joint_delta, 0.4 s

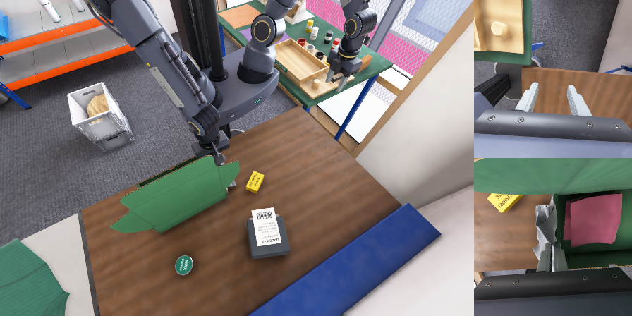R joints 1 18 -11 131 -32 31 24, 322 -265 137, 0 1 -100, -13 -99 -1, 3. L joints 19 12 11 118 -29 50 -87, 365 290 203, 0 0 -100, 99 -13 0, 50. Torso joints 573. Base. Camera 686 -413 784, -43 29 -86, 61 79 -4

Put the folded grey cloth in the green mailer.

R653539476465507434332502 L500500500500499500501500 B500500500
